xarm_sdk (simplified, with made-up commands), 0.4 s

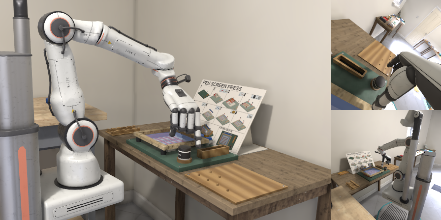R 388 -196 100, -1 0 -100, -13 -99 0, 96, tips 21 -15 175, 22 144 178, 9 60 111, -14 57 94, -31 56 84. Base. Camera -494 -1095 455, 64 74 -20, 76 -65 3
arm.set_servo_cartesian([388.0, -196.4, 100.4, 180.0, 0.6, -7.3])
arm.set_gripper_position(599)
arm.move_thumb(21.1, -14.9, 175.4)
arm.move_index(22.1, 144.4, 177.6)
arm.move_middle(8.8, 60.4, 110.5)
arm.move_ring(-13.9, 56.9, 94.0)
arm.move_little(-30.6, 55.6, 84.2)
base.move(0.0, 0.0, 0.0)

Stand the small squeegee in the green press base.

arm.set_servo_cartesian([388.9, -189.9, 108.4, 180.0, 0.6, -7.3])
arm.set_gripper_position(589)
arm.move_thumb(21.1, -13.9, 175.4)
arm.move_index(21.1, 146.4, 176.6)
arm.move_middle(8.8, 61.6, 106.0)
arm.move_ring(-13.9, 56.9, 94.1)
arm.move_little(-30.1, 55.7, 84.1)
base.move(0.1, 0.1, 0.0)
